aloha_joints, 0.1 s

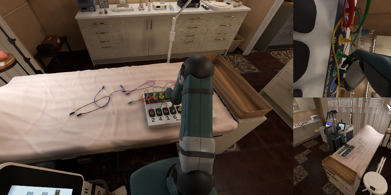R joints 17 46 115 -39 -62, 632 -198 66, 35 -66 -66, 88 47 0, 5, tips 18 32 106, 19 61 107, 7 44 70. Torso joints 620. Base. Head -12 49. Camera 16 156 798, 64 -14 -75, -21 -98 0
[0.296, 0.811, 1.999, -0.679, -1.086, 0.06, 0.018, 0.032, 0.106, 0.019, 0.061, 0.107, 0.007, 0.044, 0.070, 0.620, 0.000, 0.000, 0.000, -0.214, 0.854]

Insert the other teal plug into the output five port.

[0.304, 0.780, 1.973, -0.563, -1.001, 0.11, 0.018, 0.029, 0.107, 0.017, 0.066, 0.107, 0.007, 0.044, 0.074, 0.620, 0.000, 0.000, 0.000, -0.214, 0.854]
